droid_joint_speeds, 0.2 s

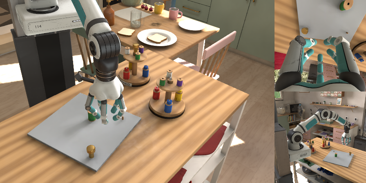R joints -2 54 66 0 60 -73, 737 31 158, -1 0 -100, 26 97 0, 43, tips 0 -30 146, 28 -9 146, 17 23 146, -17 24 147, -28 -9 147. Torso joints 724. Base. Camera 1370 -234 754, -69 41 -59, 48 88 5

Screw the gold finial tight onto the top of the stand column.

[0.27, 0.33, -0.34, 0.00, -0.01, -0.90, 0.73, 0.000, 0.000, 0.000, 0.000, 0.000, 0.000, 0.000, 0.000, 0.000, 0.000, 0.000, 0.000, 0.000, 0.000, 0.000, 0.000, 0.000, 0.000, 0.00]
